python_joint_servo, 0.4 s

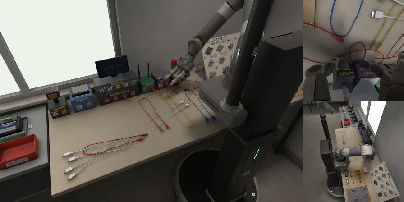R joints 46 45 50 131 -49 21 -78, 469 87 67, 7 34 -94, -30 90 31, 24, tips 0 -25 158, 30 125 157, 0 22 160, -30 125 157. Torso joints 796. Base. Camera -501 703 816, 72 -30 -63, -40 -91 -2
arm.servo_j([0.808, 0.792, 0.871, 2.293, -0.847, 0.372, -1.358])
arm.gripper.move(0.024)
arm.move_thumb(0.000, -0.025, 0.158)
arm.move_index(0.030, 0.125, 0.157)
arm.move_middle(0.000, 0.022, 0.160)
arm.move_ring(-0.030, 0.125, 0.157)
torso.move(0.796)
base.move(0.000, 0.000, 0.000)

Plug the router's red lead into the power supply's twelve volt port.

arm.servo_j([0.546, 0.703, 0.547, 2.376, -0.882, -0.082, -1.171])
arm.gripper.move(0.018)
arm.move_thumb(0.000, -0.022, 0.157)
arm.move_index(0.030, 0.123, 0.159)
arm.move_middle(0.000, 0.020, 0.159)
arm.move_ring(-0.030, 0.123, 0.158)
